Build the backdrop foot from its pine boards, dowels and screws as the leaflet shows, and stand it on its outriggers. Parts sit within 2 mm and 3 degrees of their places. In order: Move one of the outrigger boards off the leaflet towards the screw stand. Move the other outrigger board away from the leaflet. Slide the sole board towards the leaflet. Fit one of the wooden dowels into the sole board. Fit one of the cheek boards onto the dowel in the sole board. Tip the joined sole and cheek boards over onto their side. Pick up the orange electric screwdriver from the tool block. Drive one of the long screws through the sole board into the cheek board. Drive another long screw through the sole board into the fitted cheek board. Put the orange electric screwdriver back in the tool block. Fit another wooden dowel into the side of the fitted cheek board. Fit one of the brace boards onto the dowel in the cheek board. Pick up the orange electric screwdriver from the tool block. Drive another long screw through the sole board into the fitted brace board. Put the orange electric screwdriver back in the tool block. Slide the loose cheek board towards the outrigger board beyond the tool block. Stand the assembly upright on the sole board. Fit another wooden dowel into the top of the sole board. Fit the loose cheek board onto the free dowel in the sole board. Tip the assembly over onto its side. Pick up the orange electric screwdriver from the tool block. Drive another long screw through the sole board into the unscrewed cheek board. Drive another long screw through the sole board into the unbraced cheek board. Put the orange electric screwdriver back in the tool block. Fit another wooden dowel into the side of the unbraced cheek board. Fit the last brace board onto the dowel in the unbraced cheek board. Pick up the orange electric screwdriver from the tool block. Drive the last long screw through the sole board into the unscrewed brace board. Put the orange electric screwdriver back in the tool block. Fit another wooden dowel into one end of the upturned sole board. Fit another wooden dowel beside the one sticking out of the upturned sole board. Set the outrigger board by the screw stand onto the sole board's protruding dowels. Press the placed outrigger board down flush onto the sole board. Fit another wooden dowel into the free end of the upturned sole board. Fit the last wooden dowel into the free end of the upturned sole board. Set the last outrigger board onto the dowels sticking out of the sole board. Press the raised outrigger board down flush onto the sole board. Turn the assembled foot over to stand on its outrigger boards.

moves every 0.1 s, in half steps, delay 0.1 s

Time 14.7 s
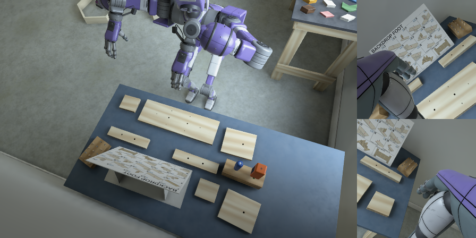C565 R412723452500600500453500412096t515488623i521606624m504606625r487607622e390711531 L487722404500600500548500588096t515512623i521394624m504394625r487393622e568699410

hold
R500496500 L500496500
R500484502e498500488 L500484502e490506492
R500470502e496494482 L500470502e483504487
R500462500e498484482 L500460500e482494489
R502452500e500476480 L500452500498500500500e480486494
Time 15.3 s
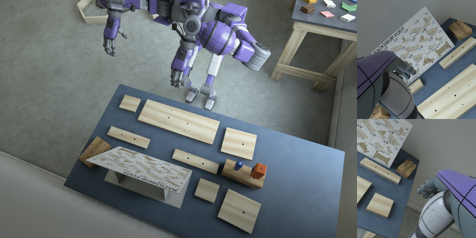C565 R413717452500600500453500412096t515488623i521606624m504606625r487607622e390710528 L487715405500600500548500588096t515512623i521394624m504394625r487393622e565699408

R500454500e501474484 L500454500e485482497
R500462500e502476489 L500462500e489480498
R500468500498500500500e501478494 L500468500e492480500
R500468500e501476496 L500468500e494478499
R500462500e503468493 L500462500e492474500
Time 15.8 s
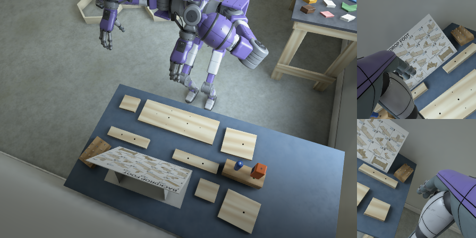C565 R413706453500600499452499412096t515488623i521606624m504606625r487607622e390703525 L487704405500600499548501588096t515512623i521394624m504394625r487393622e562693407

R500454500e502464491 L500456500e490470500
R500454500e502464491 L500456500e490470502
R500460500e503466493 L500460500e490472502
R500462500e503468493 L500462500e490474502
R500464500e503468493 L500462500e490476502
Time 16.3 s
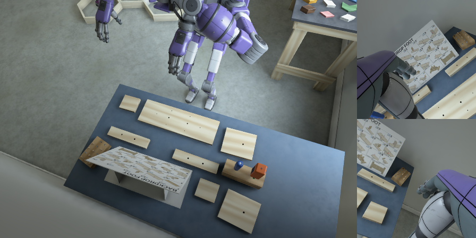C565 R413695453500600499452499412096t515488623i521606624m504606625r487607622e391695523 L487694405500600499548501588096t515512623i521394624m504394625r487393622e560687408

R500466500e503470493 L500466500e490480500
R500474498e504472499 L500474498e490484500
R500484498502500500500e502478502 L500486498502500500500
R498498498e502494498 L500500498
Re501504494
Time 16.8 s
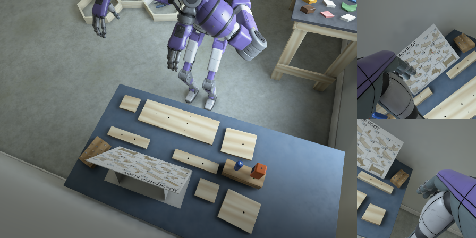C565 R412688452500600500453500412096t515488623i521606624m504606625r487607622e392688522 L487687404500600500548500588096t515512623i521394624m504394625r487393622e558682408

R500498500
hold
hold
Rt500504501i500496501m500496500r500496500 Lt500496501i500504501m500504500r500505500
Rt500510501i500490501m500490500r500490500 Lt500490501i500510501m500510500r500510500
Rt500510501i500488501m500488500r500488500 Lt500490501i500512501m500512500r500512500
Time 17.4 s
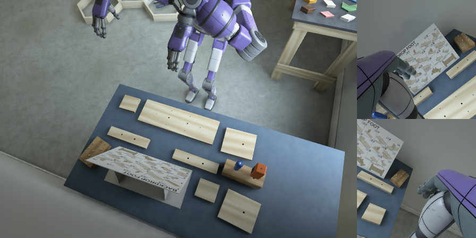C565 R412688452500600500453500412096t515489623i521605625m504605625r487606622e392688522 L487687404500600500548500588096t515511623i521395625m504395625r488394622e558682408

Rt500512500i500488500m500488500r500488500 Lt500488500i500512500m500512500r500512500
Rt500512500i500489500m500488500r500488500 Lt500488500i500511500m500512500r500512500
Rt500512500i500489500m500488500r500488500 Lt500488500i500511500m500512500r500512500
Rt500513500i500489500m500488500r500488500 Lt500487500i500511500m500512500r500512500
Rt500512500i500489500m500488500r500489500 Lt500488500i500511500m500512500r500511500
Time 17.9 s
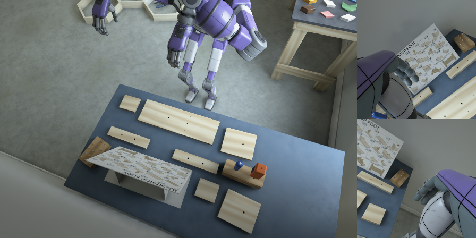C565 R412688452500600500453500412059t515509624i521583626m504584625r488584622e392688522 L487687404500600500548500588059t515491624i521417626m504416625r488416622e558682408

Rt500510499i500495499m500497499r500495500 Lt500490499i500505499m500503499r500505500
Rt500498500i500499500m500499500r500499500 Lt500502500i500501500m500501500r500501500
Rt500501500i500499500m500498500r500498500 Lt500499500i500501500m500502500r500502500
Rt501514498i500491499m500495500 Lt501486498i500509499m500505500r500502500
Rt500501500i500499500m500499500r500499500 Lt500499500i500501500m500501500r500501500
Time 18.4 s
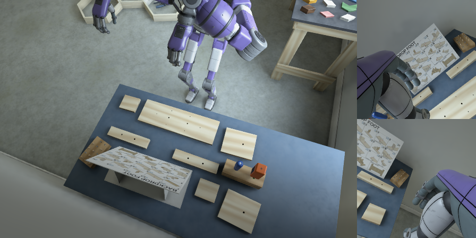C565 R412688452500600500453500412043t515518624i521576625m504576625r488576622e392688522 L487687404500600500548500588043t515482624i521424625m504424625r488424622e558682408

Rt500499500i500501500m500499500r500499500 Lt500501500i500499500m500501500r500501500
Lt499506501
hold
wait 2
R504502497500500498500
R511504494499498494500
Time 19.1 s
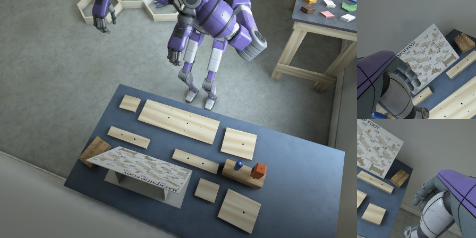C565 R412688452500600500452500412039t515520624i521575625m504574625r488575622e392688522 L487687404500600500548500588040t515481624i521425625m504426625r488425622e558682408

R518506488496496489500e499502504
R524508485494496481500e500500508
R533510483493496475500e499504506
R543512479492496469500e499506506
R551510478492496461500e499506506
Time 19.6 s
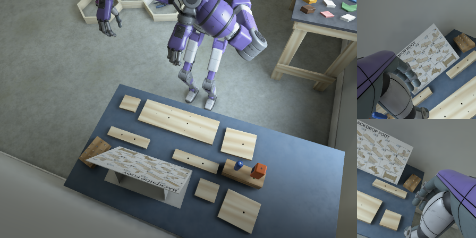C565 R420690448517598495456504410039t515520624i521575625m504574625r488575622e392689523 L487687404500600500548500588040t515481624i521425625m504426625r488425622e558681408

R556504477493496454500e498510509
R563500477493498446500e498510511
R567492478494502438500e497510517
R567482478494504430500e499510515
R563470479499508423500e498514513
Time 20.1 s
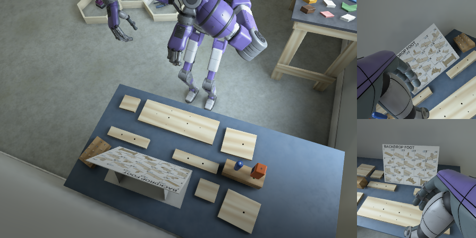C565 R439689441563577490462519409039t515520624i521575625m504574625r488575622e391691525 L487687404500600500548500588040t515481624i521425625m504426625r488425622e558681408

R555456479502512416500e499512515
R542446475506514407500e499514515
R521436471509518400500e499514516
R497428466513524393500e500514518
R467428460519528390500e500514518
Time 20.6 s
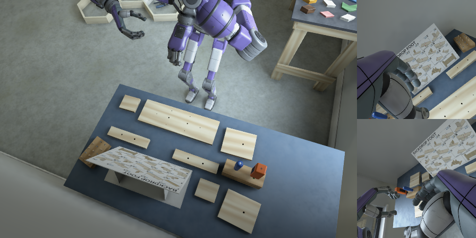C565 R451670433597495477483552416039t515520624i521575625m504574625r488575622e391695529 L487687404500600500548500588040t515481624i521425625m504426625r488425622e558682408

R438436453522532385500e500510520
R411450452526532383500e500508522
R391464454529532378500
R378480459533530369500
R388496471532522363500
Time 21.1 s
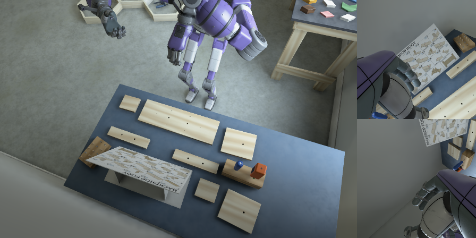C565 R423654419529423443534564431039t515520624i521575625m504574625r488575622e391698534 L487687404500600500548500588040t515481624i521425625m504426625r488425622e558681408

R404508480532516355500 L500500500
R424524489530510353500
R442538495526508356500
R455546501523508361500e499494496
R463548509522512365500e499488496
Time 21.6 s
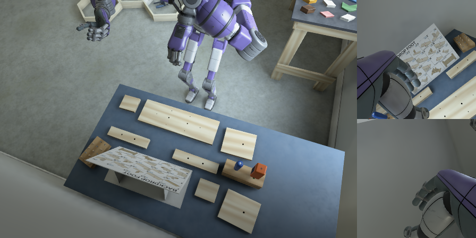C565 R401662416442463428576506435039t515520624i521575625m504574625r488575622e391698534 L487687404500600500548500588040t515481624i521425625m504426625r488425622e558681408

R471548516520516374500
R482550520520518386500
R487564525523522391500
R490584533527528399500
R491602538530534406500
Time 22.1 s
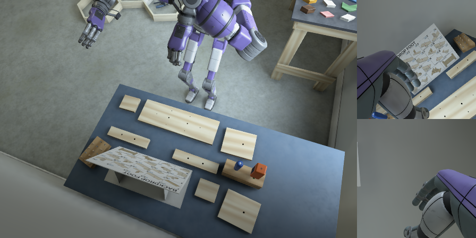C565 R394684423442560446526450417039t515520624i521575625m504574625r488575622e391697533 L487687404500600500548500588040t515481624i521425625m504426625r488425622e558681408

R491608545531538418500
R489606549531540431500
R492596551529540443500
R494584550525540452500
R497572545523536461500
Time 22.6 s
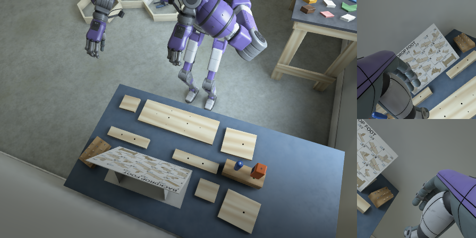C565 R394713438480596482466476409039t515520624i521575625m504574625r488575622e391699536 L487687404500600500548500588040t515481624i521425625m504426625r488425622e558682408

R498558541520530469500
R499546535518526478500
R500536529515522483500
R500524520510516488500
R500512510505508495500
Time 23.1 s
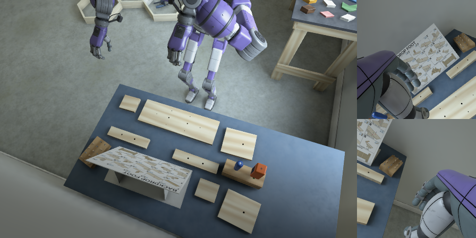C565 R394725447499600498444498417039t515520624i521575625m504574625r488575622e391701538 L487687404500600500548500588040t515481624i521425625m504426625r488425622e558682408

R501504504
R500500500500500500500
R500500500
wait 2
B505504505
B513511515
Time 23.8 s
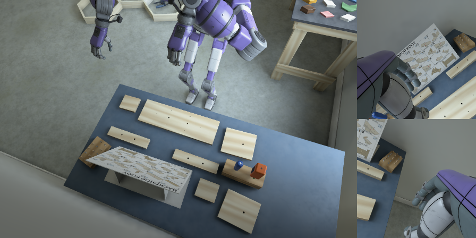C565 R394726448500600500442500419039t515520624i521575625m504574625r488575622e391701538 L487687404500600500548500588040t515481624i521425625m504426625r488425622e558682408

B523519526
B532526535
B537531541
B539532544
B538532544
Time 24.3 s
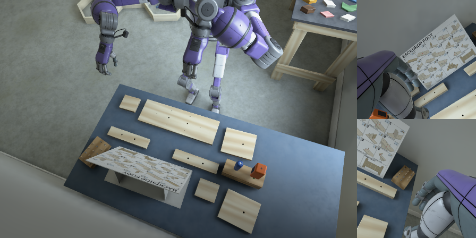C565 R406726419500600500451500413039t515520624i521575625m504574625r488575622e394701508 L503687385500600500538500592040t515481624i521425625m504426625r488425622e573681396

B535530540
B529525533
B521517524
B511508512
hold
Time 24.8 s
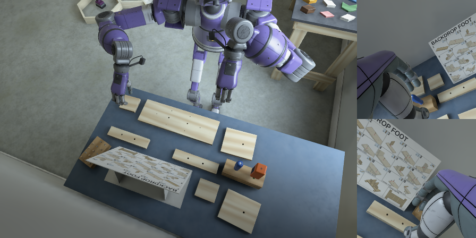C565 R429726379500600500464500407039t515520624i521575625m504574625r488575622e403701467 L529687360499600500525500597040t515481624i521425625m504426625r488425622e597682381

hold
hold
hold
hold
hold
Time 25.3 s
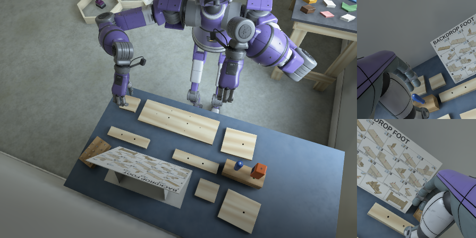C565 R428726380500600500464500407039t515520624i521575625m504574625r488575622e403701468 L528687361500600500525500597040t515481624i521425625m504426625r488425622e596682382

hold
R492512498t500496500i500503500m500504500r500504500
R484526493t500491500i500508500m500509500r500509500
R471548488t500486500i500513500m500514500r500514500
R459564486t500485500i500514500m500514500r500514500
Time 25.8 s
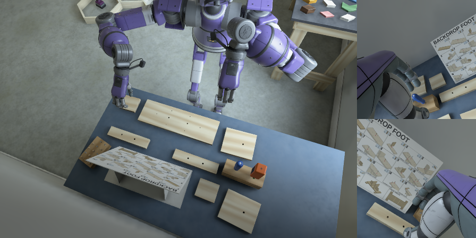C565 R426729380500600500464500407047t515516624i521578625m504578625r488578622e403701468 L528687361500600500525500597040t515481624i521425625m504426625r488425622e596681382

R453574484i500510500
R451578481
R451578481
R451578481
R451578479
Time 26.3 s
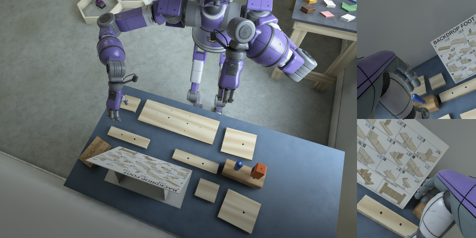C565 R414749375500600500464500407075t515501624i521592625m504592625r488592622e403706471 L528687361500600500525500597040t515481624i521425625m504426625r488425622e596682382

R451580479
R451580481
R451578481e507520480
R455578484
R461574484
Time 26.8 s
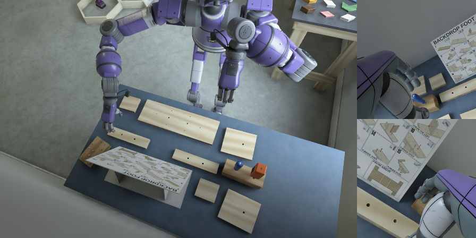C565 R399773369500600500464500407076t515501624i521592625m504592625r488592622e405714466 L528687361500600500525500597040t515481624i521425625m504426625r488425622e596681382

R476566491
R486558495
R494542498
R500526498
R500512500
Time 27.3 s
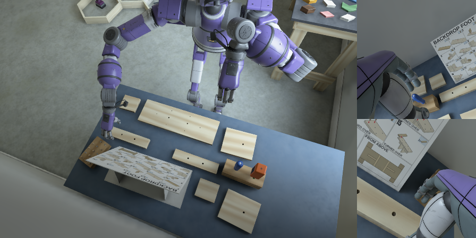C565 R394788368500600500464500407076t515501624i521592625m504592625r488592622e407719463 L528687361500600500525500597040t515481624i521425625m504426625r488425622e596681382

hold
hold
hold
R500504498
R500510498
R502520498
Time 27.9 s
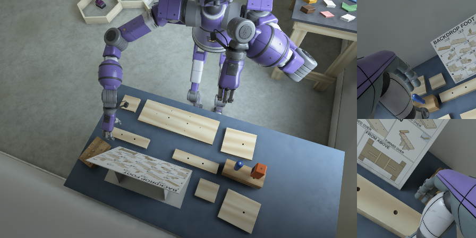C565 R394790367500600500464500407076t515501624i521592625m504592625r488592622e408720462 L528687361500600500525500597040t515481624i521425625m504426625r488425622e596681382

R502526498
R500530500
R500528500
R500522500
R500512500
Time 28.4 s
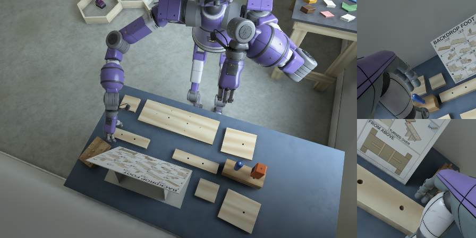C565 R394796367500600500464500407076t515501624i521592625m504592625r488592622e409723460 L528687361500600500525500597040t515481624i521425625m504426625r488425622e596681382

hold
hold
Rt500505500i500497500m500497500r500498500
Rt500510500i500491500m500491500r500492500
Rt500514500i500488500m500488500r500489500
Rt500513500i500488500m500488500r500488500
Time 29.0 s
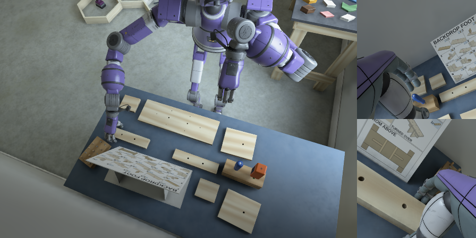C565 R394798367500600500464500407068t515506624i521589625m504589625r488590622e410724460 L528687361500600500525500597040t515481624i521425625m504426625r488425622e596681382

Rt500501500i500497500m500496500r500494500
Rt500510500i500495500m500499500r500496500
Rt501521497i500490499m500497499r500497499
Rt502530494i500486498m500494499r500496499
Rt502527494r500495499
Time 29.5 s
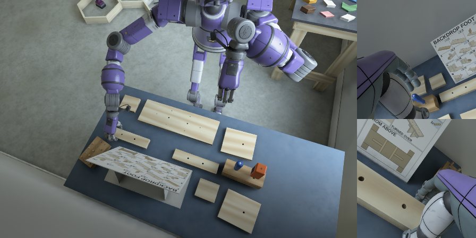C565 R394798367500600500464500407049t515515625i521579625m504580625r487580622e410724460 L528687361500600500525500597040t515481624i521425625m504426625r488425622e596681382

Rt502529493i499482497m500490498
hold
hold
hold
R500496500
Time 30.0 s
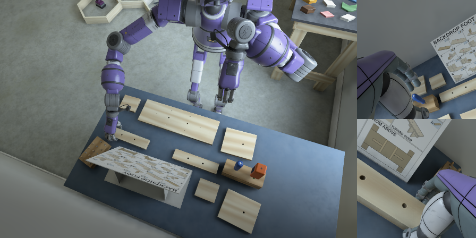C565 R394798367500600500464500407048t516516624i521579625m504579625r487579621e410724460 L528687361500600500525500597040t515481624i521425625m504426625r488425622e596681382

R500490500
R500474498
R500460500
R498448500
R500446500t500529493
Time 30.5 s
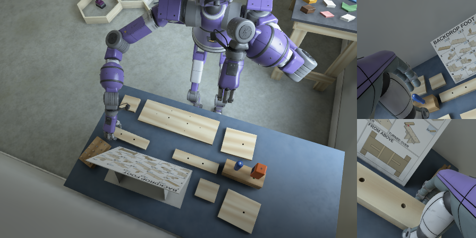C565 R394793367500600500464500407048t516516625i520579625m504579625r487579621e409722461 L528687361500600500525500597040t515481624i521425625m504426625r488425622e596681382

R500454500
R500470500
R500486500
R500496500500500498500
Re498492498
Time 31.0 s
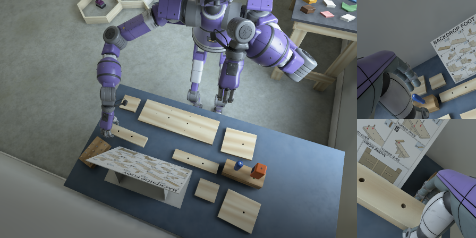C565 R394783367500600500464500407048t516516625i520579625m504579625r487579621e407718463 L528687361500600500525500597040t515481624i521425625m504426625r488425622e596681382

hold
R500498500t499529493i500483497
E498500
E482503
E454507
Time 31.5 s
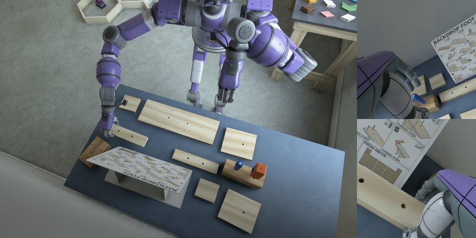C565 R394783367500600500464500407048t515516625i521579625m503579625r487579621e407717463 L528687361500600500525500597040t515481624i521425625m504426625r488425622e596681382

E420513
E392517
E377520
E378519
E395516
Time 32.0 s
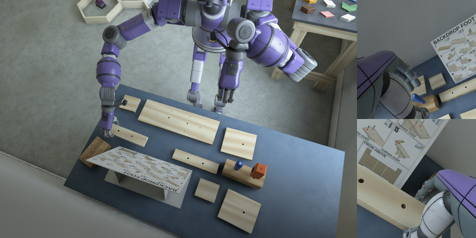C565 R394783367500600500464500407048t515516625i521579625m503579625r487579621e407717463 L528687361500600500525500597040t515481624i521425625m504426625r488425622e596681382

E426511
hold
hold
hold
hold
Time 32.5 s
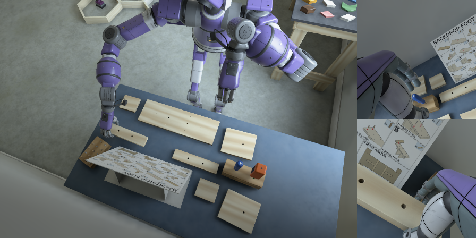C565 R394783367500600500464500407048t515516625i521579625m503579625r487579621e407717463 L528687361500600500525500597040t515481624i521425625m504426625r488425622e596681382

hold
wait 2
R490490507
R479478515500500497500
R460466528499500496500
R443462539499500496500
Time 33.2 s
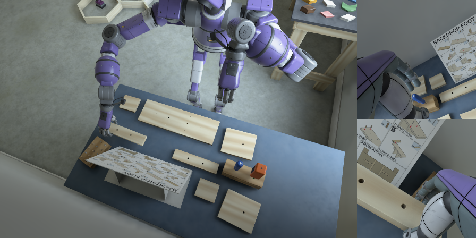C565 R392781369501600500464500407048t515516625i521579625m504579625r487579621e406716465 L528687361500600500525500597040t515481624i521425625m504426625r488425622e596681382

R431476547499500496500
R426494550499500493500
R430516549499500493500t499529493m501492499r501496500
R441536540499502496500
R456550529
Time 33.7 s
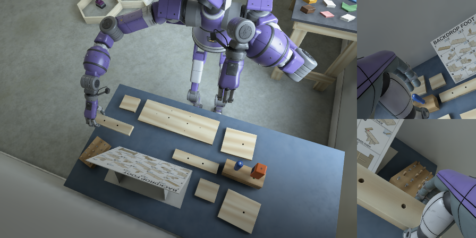C565 R374777381506600499464501407048t515516625i521579625m504579625r487579621e404712472 L528687361500600500525500597040t515481624i521425625m504426625r488425622e596681382

R473558518499500499500
R489556508
R497552503
R501544499
R500532500
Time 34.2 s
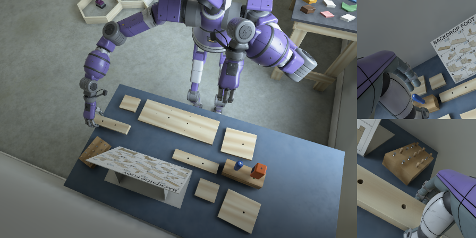C565 R367793386507600498464500407048t514516624i521579625m504580625r488580622e406720469 L528687361500600500525500597040t515481624i521425625m504426625r488425622e596681382

R501522501
R501510499t501529493m500491498
R500504500
hold
hold
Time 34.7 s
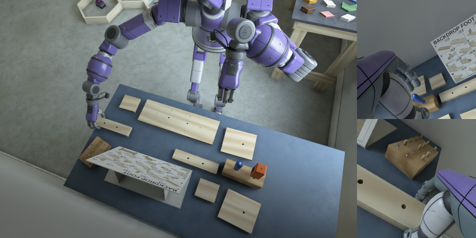C565 R368798386507600498464500407048t514516624i521579625m504579625r488580622e407722468 L528687361500600500525500597040t515481624i521425625m504426625r488425622e596681382

hold
Rt502529492r500495500
Rt501515497i500491499m500495499r500498500
Rt499500500i500499500m500499500r501500500
Rt500499500i500501500m500501500r500501500
Rt500499500i500502500m500502500r500502500
R500500500t500499500i500503500m500503500r500503500
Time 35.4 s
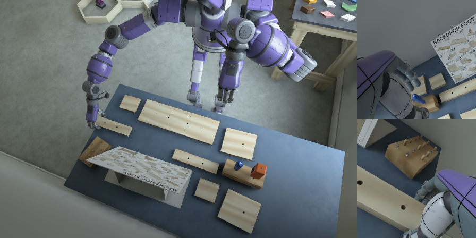C565 R368798386507600498464500407052t514513624i521580626m504580625r488580622e407722468 L528687361500600500525500597040t515481624i521425625m504426625r488425622e596681382

Ri500503500m500503500r500503500
Rt500492500i500508500m500508500r500508500
Rt501492500i500506500
Rt501494500m500504500r500504500
hold
hold
